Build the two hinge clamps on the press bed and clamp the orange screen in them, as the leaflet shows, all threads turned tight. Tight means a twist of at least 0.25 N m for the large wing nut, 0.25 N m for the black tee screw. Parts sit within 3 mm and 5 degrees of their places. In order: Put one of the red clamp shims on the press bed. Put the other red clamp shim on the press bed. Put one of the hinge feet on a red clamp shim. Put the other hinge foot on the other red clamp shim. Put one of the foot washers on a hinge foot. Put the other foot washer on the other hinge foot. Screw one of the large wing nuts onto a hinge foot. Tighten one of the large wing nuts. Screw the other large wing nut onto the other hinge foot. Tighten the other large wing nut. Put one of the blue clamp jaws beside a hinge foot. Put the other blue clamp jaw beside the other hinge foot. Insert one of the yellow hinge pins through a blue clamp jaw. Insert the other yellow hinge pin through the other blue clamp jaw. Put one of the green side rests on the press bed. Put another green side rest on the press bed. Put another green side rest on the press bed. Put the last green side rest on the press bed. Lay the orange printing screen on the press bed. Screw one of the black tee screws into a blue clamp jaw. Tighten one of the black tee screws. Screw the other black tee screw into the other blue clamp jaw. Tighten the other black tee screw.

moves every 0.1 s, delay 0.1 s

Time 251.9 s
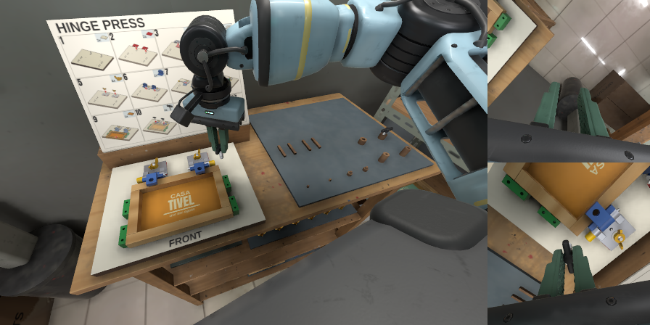C548 R483578328501600500403501525012e562519325 L400548257500600500437500422025e368523194 E474548

R446498483500487500500
R450501485500488501500
R456504487500489501500
R462505488501491501500
R466507490501492500500e466503486
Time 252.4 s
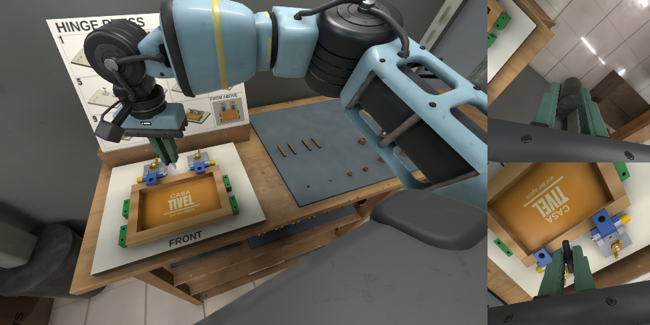C548 R456578320501600499400501503012e534521320 L400547257500600500437500422025e368523194 E474548

R470506491500493500500
R477505493500495500500
R485503495500496501500
R493502498
hold
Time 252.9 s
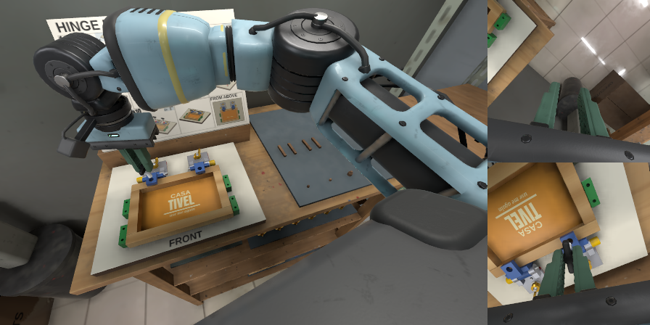C548 R444581316501600500400501493012e520524314 L400547257500600500437500422025e368523194 E474548

hold
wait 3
R501499500
hold
hold
hold
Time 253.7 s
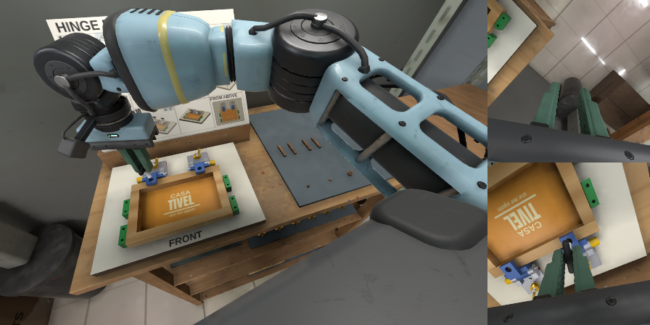C548 R444581316501600500400500493012e520524314 L400547257500600500437500422025e368523194 E474548

R500501500
R500503500
R500504500
R500504500
R500504500
R500504500
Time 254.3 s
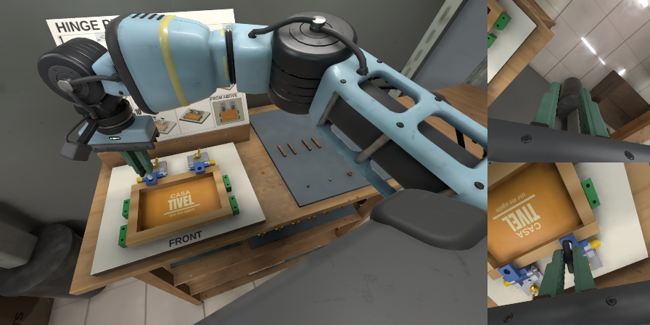C548 R444583316501600500400501493012e520524314 L400547257500600500437500422025e368523194 E474548

R500504500
R500504500
R500504500
R500504500
R500504500
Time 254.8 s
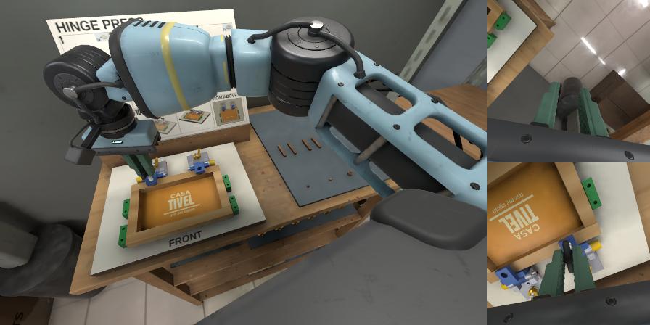C548 R444585316501600500400500493012e520526314 L400547257500600500437500422025e368523194 E474548

R500504500
R500503500
hold
R500500500
hold
hold
